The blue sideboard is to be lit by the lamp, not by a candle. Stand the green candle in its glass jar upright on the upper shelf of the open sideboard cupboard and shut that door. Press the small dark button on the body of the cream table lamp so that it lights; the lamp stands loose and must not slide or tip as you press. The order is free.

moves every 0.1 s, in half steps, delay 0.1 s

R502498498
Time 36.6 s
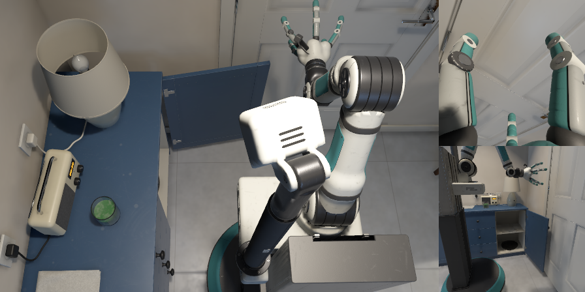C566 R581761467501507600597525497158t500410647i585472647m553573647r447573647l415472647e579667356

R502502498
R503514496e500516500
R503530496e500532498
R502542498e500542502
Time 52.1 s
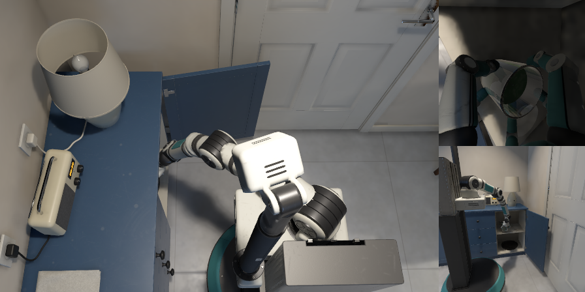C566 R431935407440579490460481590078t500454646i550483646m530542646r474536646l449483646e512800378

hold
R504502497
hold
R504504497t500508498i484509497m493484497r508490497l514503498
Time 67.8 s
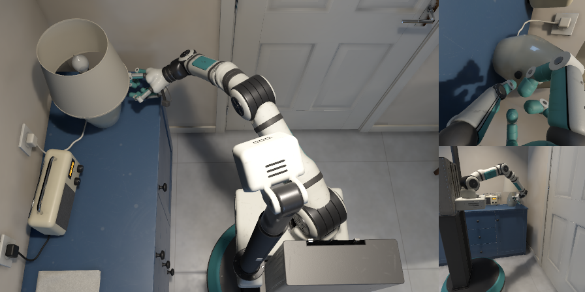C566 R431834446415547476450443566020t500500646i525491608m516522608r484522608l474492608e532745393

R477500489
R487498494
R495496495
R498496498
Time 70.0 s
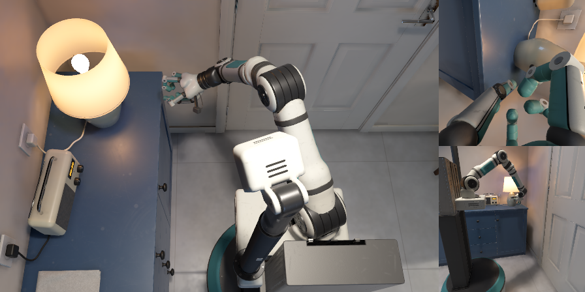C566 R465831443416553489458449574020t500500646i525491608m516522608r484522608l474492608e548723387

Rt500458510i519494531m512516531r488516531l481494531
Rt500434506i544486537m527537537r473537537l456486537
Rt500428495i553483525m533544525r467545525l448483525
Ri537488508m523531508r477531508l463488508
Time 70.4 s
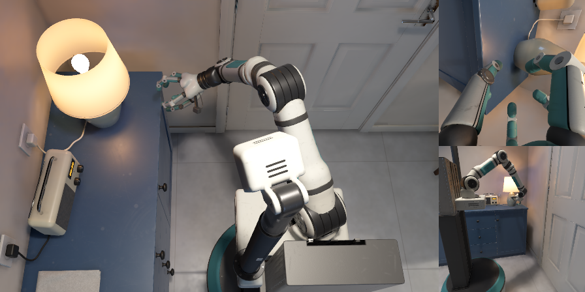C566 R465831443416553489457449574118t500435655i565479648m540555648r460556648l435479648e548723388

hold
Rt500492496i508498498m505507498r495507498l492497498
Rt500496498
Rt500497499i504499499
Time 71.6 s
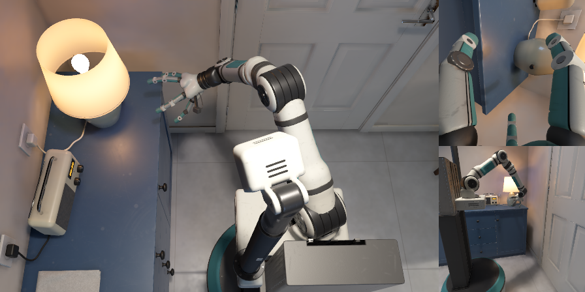C566 R465831443416553489457449574158t500410646i585473646m553572646r447573647l415473646e548723388

done
